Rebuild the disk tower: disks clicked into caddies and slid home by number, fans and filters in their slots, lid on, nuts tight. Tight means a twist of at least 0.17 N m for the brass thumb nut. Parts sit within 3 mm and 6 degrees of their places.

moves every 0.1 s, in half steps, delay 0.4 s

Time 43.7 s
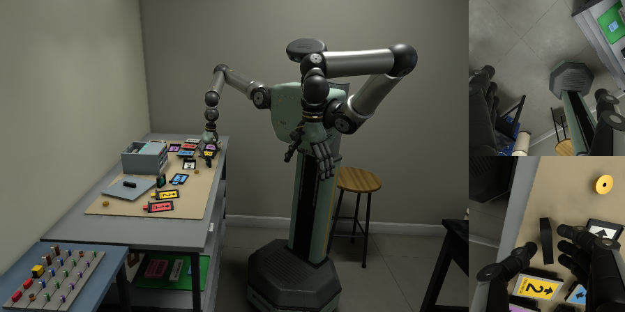C523 R467659636494600497408493462030t500476645i523524647m500524647r477524647e482556704 L555593465500600500434500575126t500576645i523426647m500426647r477426647e625517494

Rt500487500i500513500m500513500r500513500
Rt500489500
hold
hold
hold
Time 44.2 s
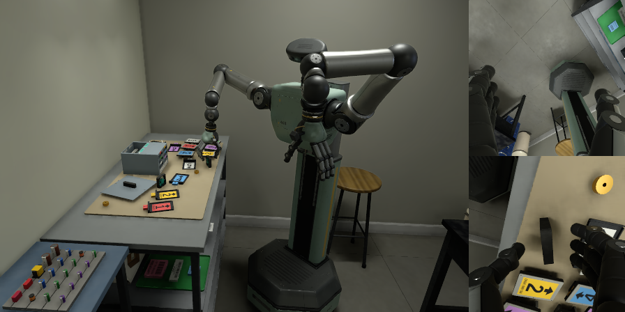C523 R467659636494600497408493462064t500459645i523541647m500541647r477541647e482556704 L555593465500600500434500575126t500576645i523426647m500426647r477426647e625517494

hold
R503488501
R503470501
R496456514500496500500
R488454535500490500500e550430512
R477462566502480499500
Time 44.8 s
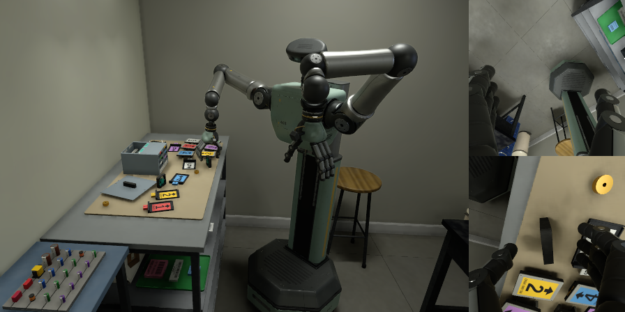C523 R467659636494600497408493462080t500450646i523548647m500548647r477548647e482556704 L555593465500600500434500575126t500576645i523426647m500426647r477426647e625517494

R466474594502470499500
R459486611502464499500
R457496616503462497500 L501498502
R457504616505460496500
R456512614504460499500
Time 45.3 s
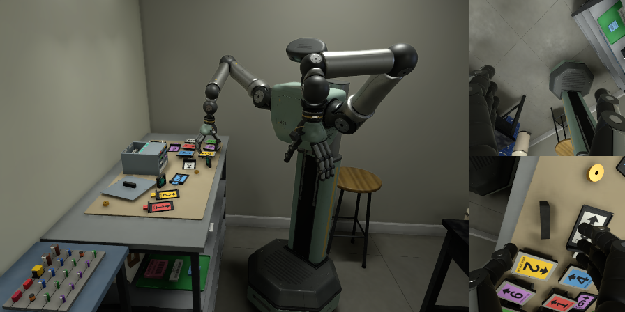C523 R464650644494600498411493454080t500450645i523548647m500548647r477548647e493542706 L555593465500600500434500575126t500576645i523426647m500426647r477426647e625517494

R458516614504460499500
R460518613504462499500
R460520613504462499500
R459522611504462499500e471508488
R459522611504462499500
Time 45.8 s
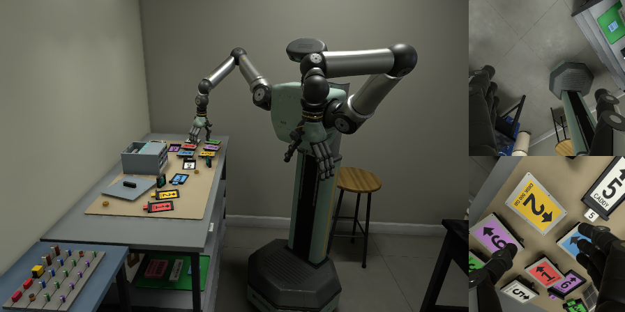C523 R452650674497600498432496426080t500450645i523548647m500548647r477548647e506534709 L555593466500600500434500575126t500576645i523426647m500426647r477426647e625517494

R459520609501462497500
R463518597501466497500
R473514575502474499500
R485506547503482501500
R496500520
